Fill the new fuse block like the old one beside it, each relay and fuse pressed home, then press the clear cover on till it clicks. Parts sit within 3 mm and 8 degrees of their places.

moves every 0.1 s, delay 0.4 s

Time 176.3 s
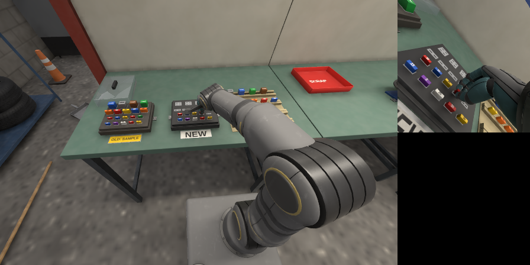C551 R501611374499599512484488598000t512533604i520546605m505545605e534545273

hold
hold
hold
R501506500t504530482i496485493m498484491
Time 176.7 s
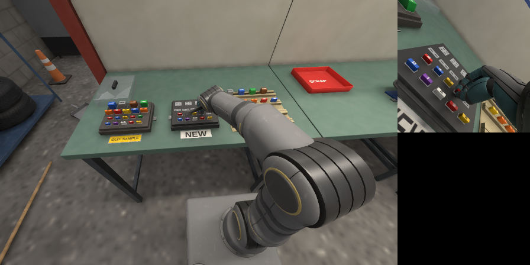C550 R501613374499599513484487598000t513534604i520546605m506545604e534545274

R501501500t501511496i498495498m499494498
R501499500t500499500i499500500m499500500
R501498500t500499500i498501500m500501500
R501494500t500499500i500502500m500501500
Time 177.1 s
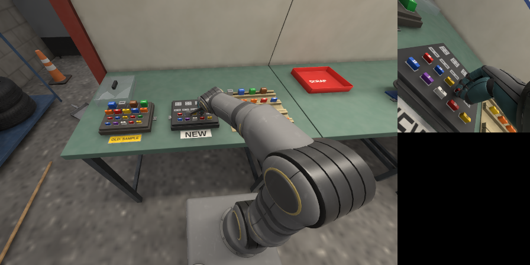C550 R501613374498599514484486598000t513535603i521547605m505546605e534545274

R502488500t500498499m500502499
R509480500t500495499i500504499m500504499
R520476499t499494500i499504500m500504499
R537479499500501500500i499503500m500503500
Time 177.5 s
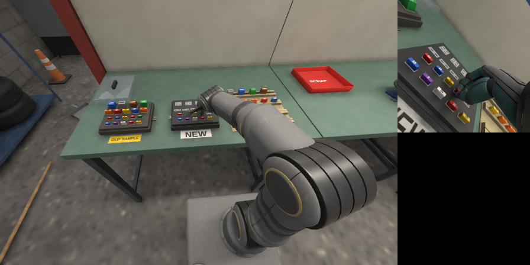C551 R501613374499599513484487598003t513533604i521548605m505547606e534544273

R553487498
R563494498499501500500t500499501
R567497497499501500500
R568499497
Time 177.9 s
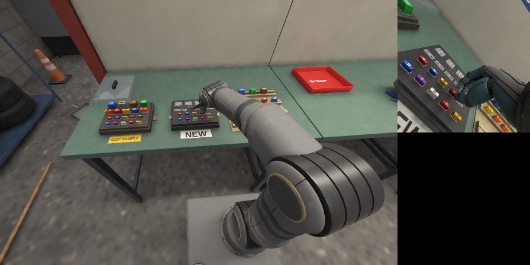C551 R505606374499599512484488598011t513528603i521552605m505552605e535544269

R569500497499502500500
R569500497
R569500498
R568500497500501500500
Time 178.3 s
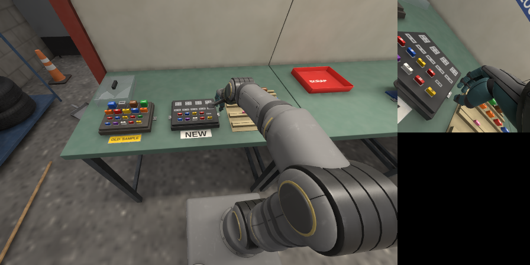C551 R522604373499599512485488598014t513526604i520553605m505552605e537544266

R568500498
R568501497500502499500
R568503498
R565510497
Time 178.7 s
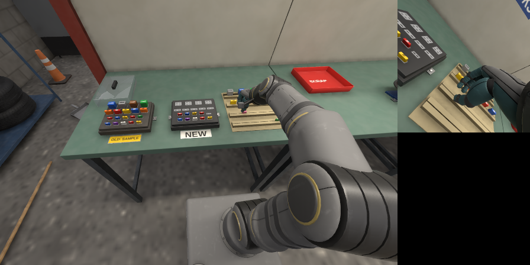C551 R548604372499599511487489599014t513526605i520553605m505552605e540545267

R559519498499501500500
R544527498
R528532499
R514529500500501499500
